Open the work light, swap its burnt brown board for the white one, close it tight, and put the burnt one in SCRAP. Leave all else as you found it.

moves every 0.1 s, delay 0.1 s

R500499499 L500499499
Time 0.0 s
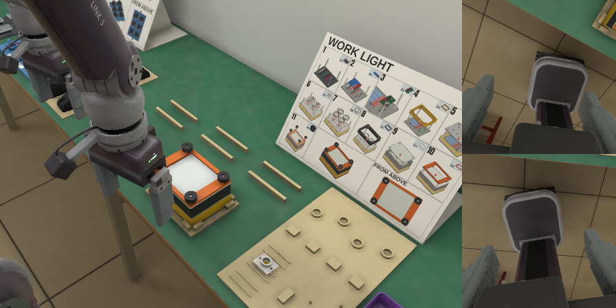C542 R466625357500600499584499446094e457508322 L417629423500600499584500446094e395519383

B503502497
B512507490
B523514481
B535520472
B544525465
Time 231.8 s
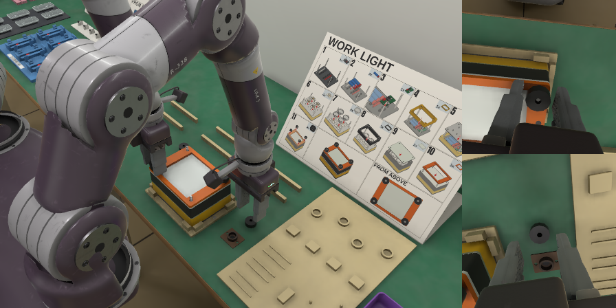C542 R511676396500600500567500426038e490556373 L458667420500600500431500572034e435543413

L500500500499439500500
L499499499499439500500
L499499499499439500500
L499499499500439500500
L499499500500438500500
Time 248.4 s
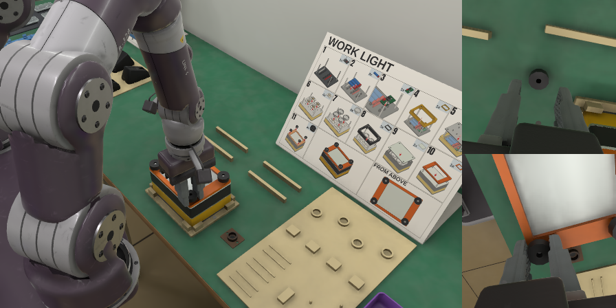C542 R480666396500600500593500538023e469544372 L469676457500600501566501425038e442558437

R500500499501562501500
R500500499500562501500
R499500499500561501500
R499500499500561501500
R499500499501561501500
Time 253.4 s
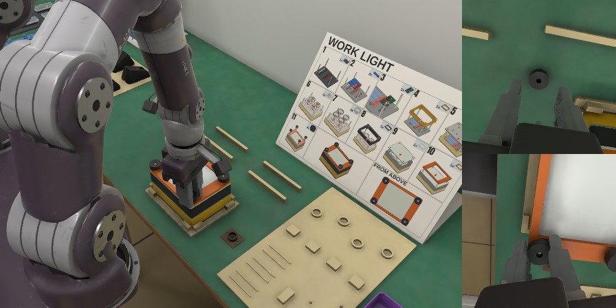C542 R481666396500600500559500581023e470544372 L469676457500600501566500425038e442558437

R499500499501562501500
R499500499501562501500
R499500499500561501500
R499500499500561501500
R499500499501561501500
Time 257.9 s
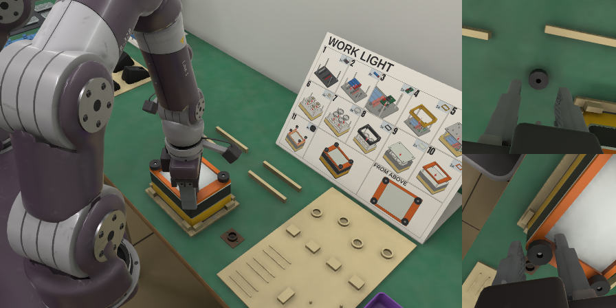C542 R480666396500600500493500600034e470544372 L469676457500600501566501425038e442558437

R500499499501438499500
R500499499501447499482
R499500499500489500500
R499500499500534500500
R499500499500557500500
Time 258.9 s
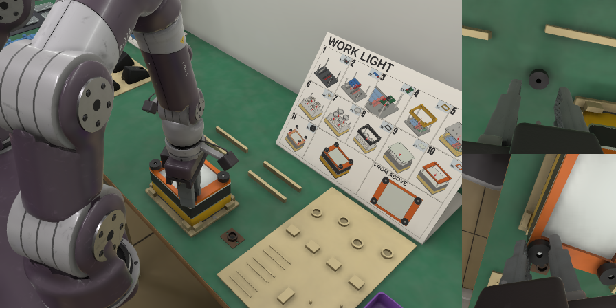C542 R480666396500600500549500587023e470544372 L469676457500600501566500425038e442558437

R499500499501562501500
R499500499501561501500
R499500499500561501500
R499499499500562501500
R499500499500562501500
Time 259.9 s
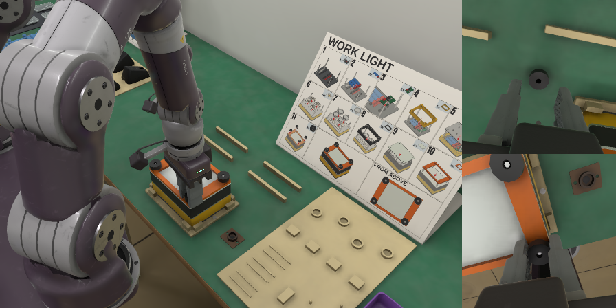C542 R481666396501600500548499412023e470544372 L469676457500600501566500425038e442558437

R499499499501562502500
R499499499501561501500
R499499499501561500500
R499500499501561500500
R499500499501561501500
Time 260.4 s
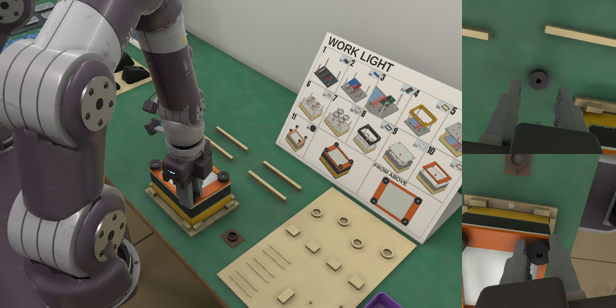C542 R481666396500600499441500419023e470544372 L469676457500600501566500425038e442558437

R499500499501562501500
R499499499501562500500
R499499499500553500511
R500499499500512500500
R500499500501467499500
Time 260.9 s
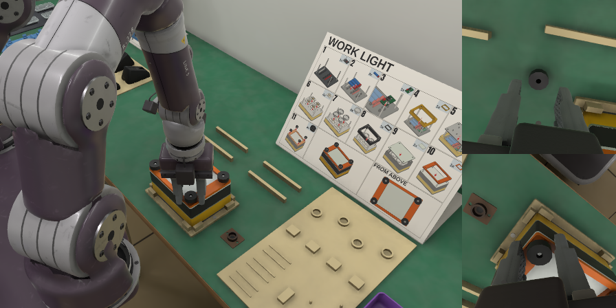C542 R480666396500600500400500506034e470544373 L469676457500600501566500425038e442558437

R500500500501443499500
R499500499500438499500
R499499499500438500500
R499499500500438500500
R500499500500438499500
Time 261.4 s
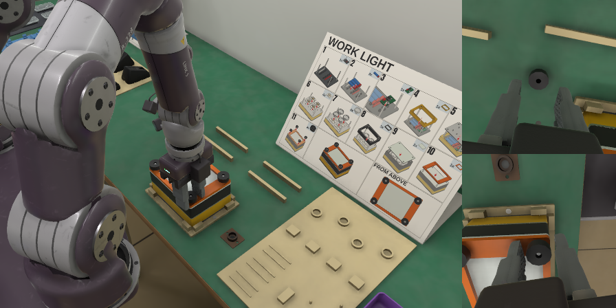C542 R480666396500600500443500418034e470544372 L469676457500600501566500425038e442558437

R500499499500439499500
R500499499500439499500
R499500499500439499500
R499500499500438499500
R500499499499438500500
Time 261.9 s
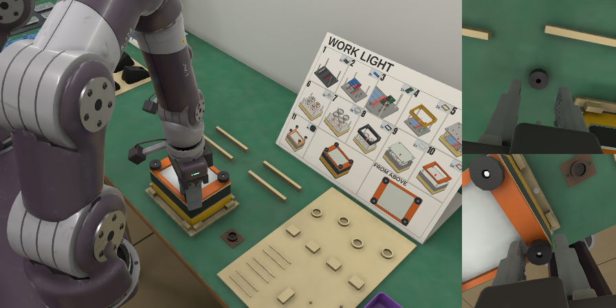C542 R480666396500600501549500413034e470544372 L469676457500600501566500425038e442558437

R500499499499439500500
R499499500500439499500
R499499499500439499500
R500499499500439499500
R500500499500439499500
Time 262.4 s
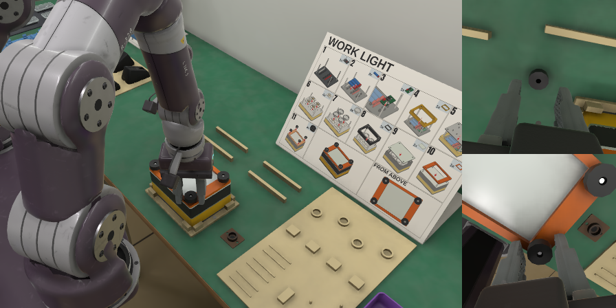C542 R480666396500600500600500507034e470544372 L469676457500600501566500425038e442558437

R500500499500438499500
R499499499500438500500
R499499500500439500500
R500499500500439499500
R500499499500439499500
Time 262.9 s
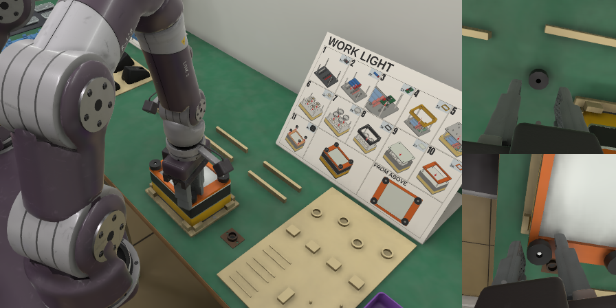C542 R480666397500600500537500593034e470544372 L469676457500600501566500425038e442558437

R499499499500438499500
R499500499500438499500
R500500499500439499500
R500499499500443500500
R499499499501464500500
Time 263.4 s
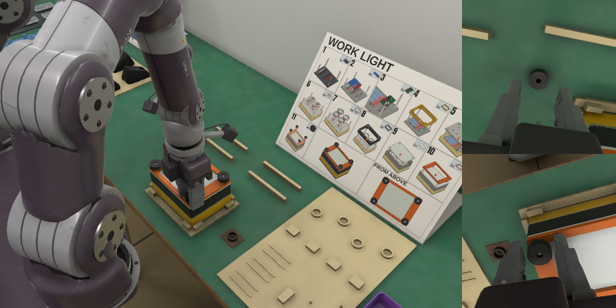C542 R481666396500600500433500574034e470544372 L469676457500600501566500425038e442558437

R499499499501486500500
R499499499500498500500
hold
hold
R500500499500525500482
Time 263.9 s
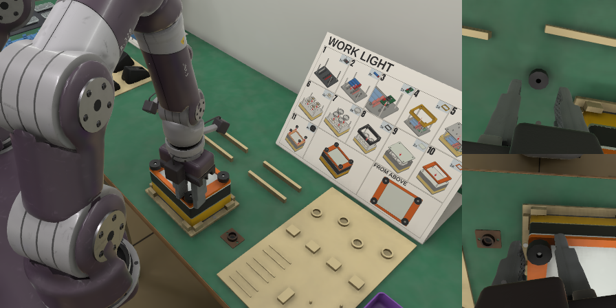C542 R480666396500600500418500558034e470544372 L469676457500600501566500425038e442558437

R500500499500550500500
R500499499500561500500
R500499499500561501500
R500499499500562501500
R500499499500562501490
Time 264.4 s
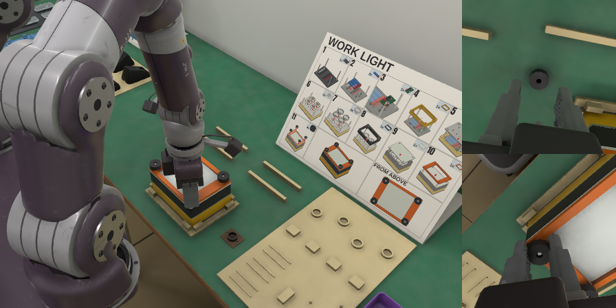C542 R480666396500600500507500600024e470544372 L469676457500600501566500425038e442558437

R500500499501561500500
R499500499501561500500
R499500499501562501500
R499500499501562501500
R499499499501561501500
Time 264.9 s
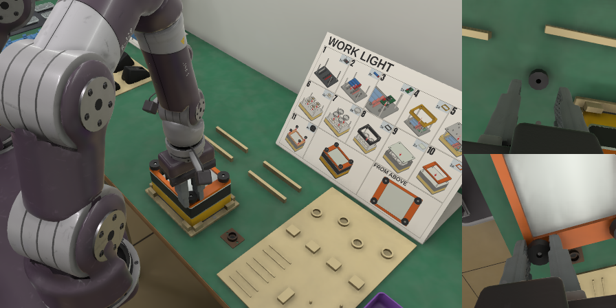C542 R480666396500600500593500537023e470544372 L469676457500600501566500425038e442558437

R499499499500561501500
R499499499500562501500
R499500499500562501500
R499500499501561501500
R499500499501561501500
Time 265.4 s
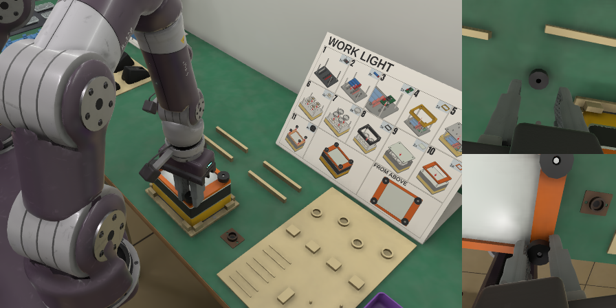C542 R481666396501600500581499441023e470544373 L469676457500600501566500425038e442558437

R499499499501562501500
R499499499501562502500
R499499499501561502500
R499499499501561501500
R499499499501561501500
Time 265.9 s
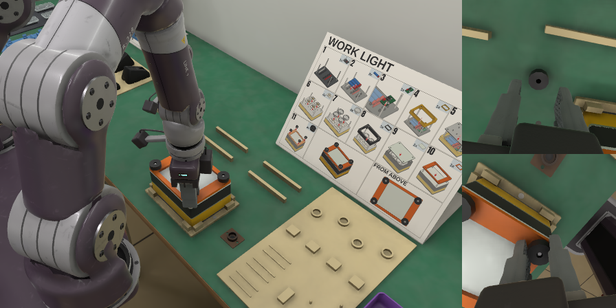C542 R481667396500600500471500404023e470544373 L469676457500600501566500425038e442558437

R499500499501562501500e499502497 Le501500500
R499500499501562500500
R499500499501562500500
R499500499501562500500
R500500499500558501500
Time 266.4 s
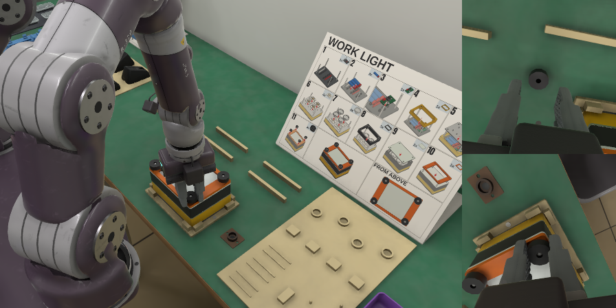C542 R480667396500600500404500473023e470544372 L469676457500600501566500425038e442558437

R500499499500485500500
hold
hold
hold
hold
R499498500500499500511 L499506499
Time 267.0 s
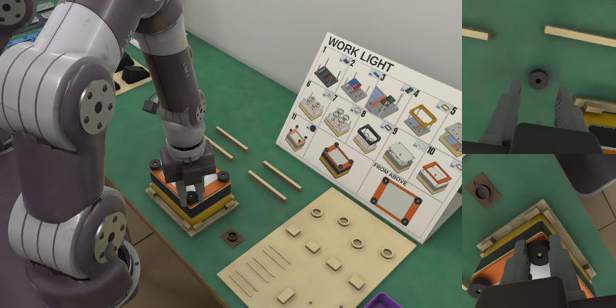C542 R481667396500600500404500472023e470544372 L469676457500600501566501425038e442558437

R499496500500495500500 L499513500
R499490499500477499500 L499518500
R501485498500457499500 L499518500
R510483495500447499500 L499515499
R519486491500445500500 L499511499
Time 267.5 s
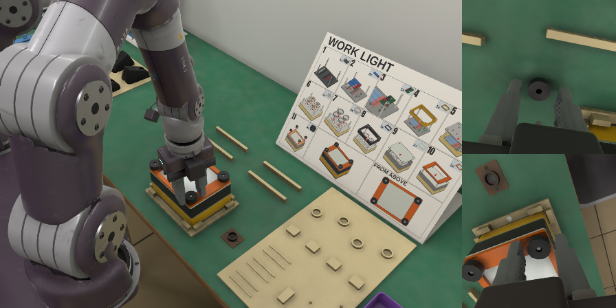C542 R481662396500600500424501435034e469541368 L468684457500600500566501425038e445564439

R527491488500445500497 L500506499
R531497486499445499500 L500502499500500500478
R531505486499446498500 L500500499
R527510487499449499500
R517508492499467499500
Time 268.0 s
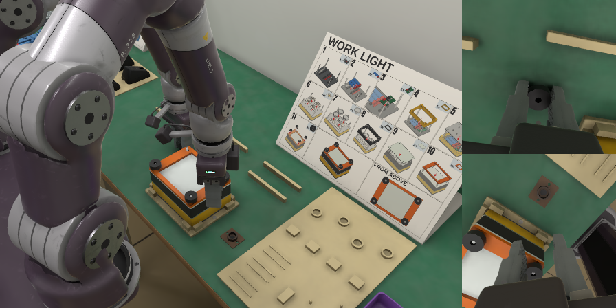C542 R494660391500600501504501400031e476540364 L469687457500600500566500425024e445566440

hold
R500500499
hold
hold
hold
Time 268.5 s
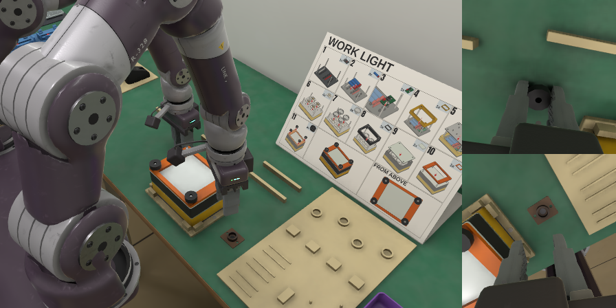C542 R499662389500600500532500405031e479542364 L469687457500600500566500425025e445566440

R503513498500478500500 L499489500
R507526496500459500500 L499477499
R505529496500468500500 L500464499
R502523498 L500456498
R500513499 L500452496
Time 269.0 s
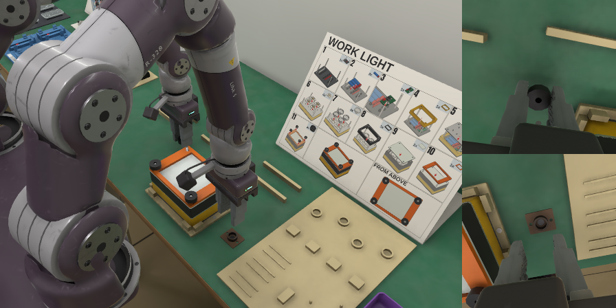C542 R501671388499600500565500424031e484548368 L469678457500600501566500425025e442559437

L501453492
R499499499 L504464480
L507476469
L510488462
L511496460
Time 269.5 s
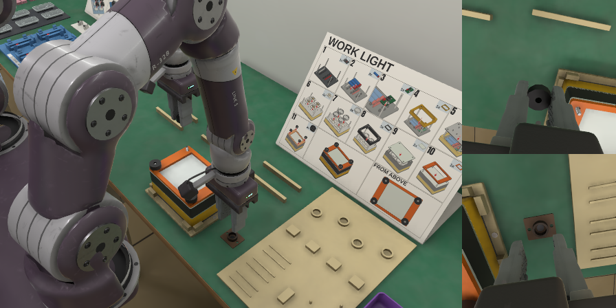C542 R501674388500600500566500425031e485551370 L471658450500600501566501425025e435545427

L509499466
L506500475
L503500486
hold
R499499500500499500500 L499499499
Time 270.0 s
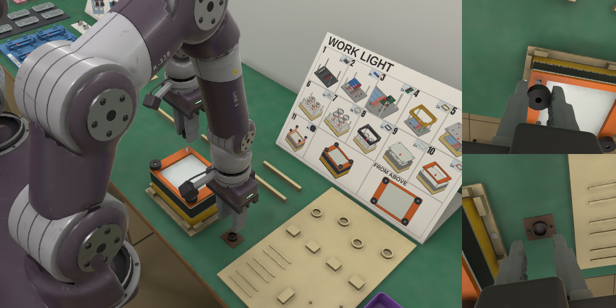C542 R501674388500600500566500425031e485551370 L475658435499600501566501425025e437544419

hold
hold
L498508499
L496516498
L496516499
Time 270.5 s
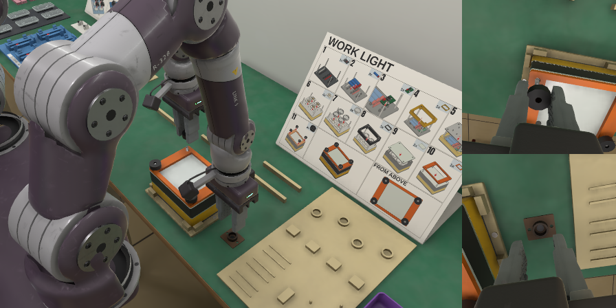C542 R501674388500600500567500425031e485551370 L475659435500600500566501425025e438544420

L497512499
L499507499
hold
hold
hold
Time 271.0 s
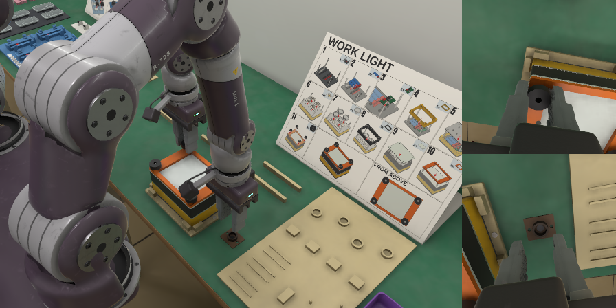C542 R501674388500600500567500425031e485551370 L474665435500600501566501425025e441547421

L499500500500475499500
L499501500500450499500
L499502500500440499500
L499502499499440499500
L499501499499439499500
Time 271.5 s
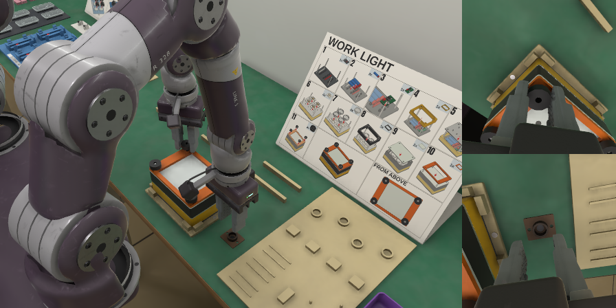C542 R501674388500600500567500425031e485551370 L474665435500600501599500484025e441548421

L499501500500439500500
L499500500500438500500
L499500499500437499500
L499500499500437499500
L499499499500446499500
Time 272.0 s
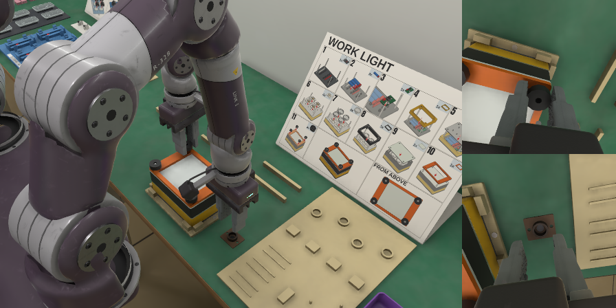C542 R501674388500600500567500425031e485551370 L474666435500600500558500581026e441548421

L499499500500486499500
L499499499500530500500
L499499499501553500500
L499499500501558500500
L499499500500558501490
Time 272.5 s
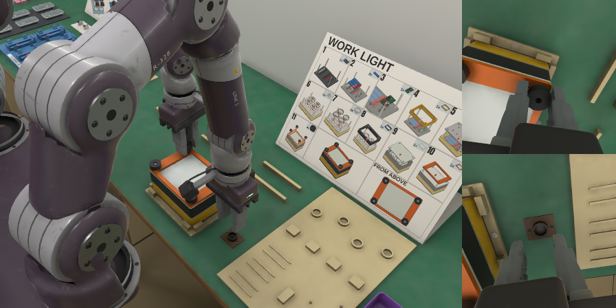C542 R501674388500600500567500425031e485551370 L474666435500600501573499568024e441548421

L499499500500558501500
L499499500501558500500
L499499500501558500500
L499499500501558501500
L499499500501558501500
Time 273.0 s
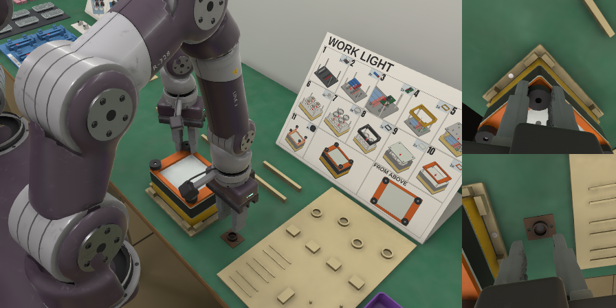C542 R501674388500600500567500425031e485551370 L474666435501600500595499469024e441548421

L499499500501558501500
L499499500501558501500
L499499500501558501500
L499499500501558501500
L499499500502558501500
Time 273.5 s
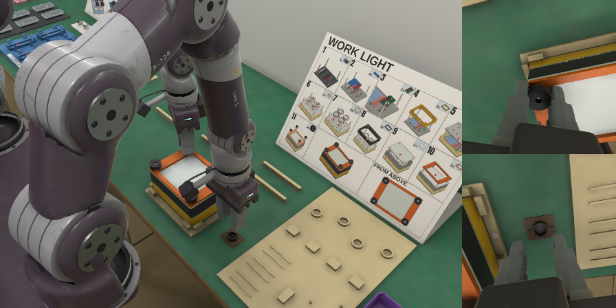C542 R501674388500600500567500425031e485551370 L474666435500600500509500400024e441549421

L499499500502558500500
L500499500501558500500
L500499500501558500500
L500499500501558500500
L499499499501558500500
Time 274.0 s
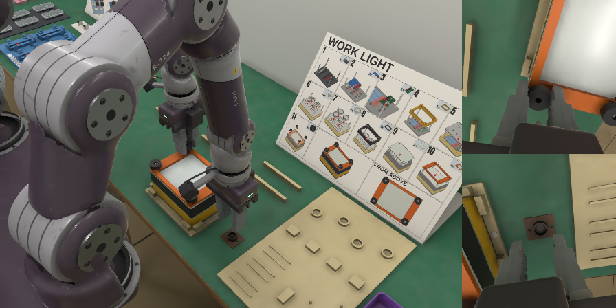C542 R501674388500600500567500425031e485551370 L474666435500600500424500435024e441549421

L499499499501558500500
L499499499501558500500
L499499499501557501500
L499499499501557501500
L499499499500558501500
